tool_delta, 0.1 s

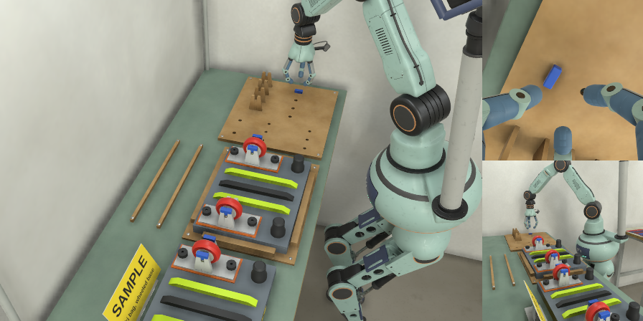R 216 1004 1518, 0 100 -1, -28 0 -96, 44, tips 0 -29 146, 26 15 146, -26 15 146. Base. Camera 1074, 1 68 73, 100 -1 0

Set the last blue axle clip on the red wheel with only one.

R503479516501500500501i500501500m500501500 B500500500
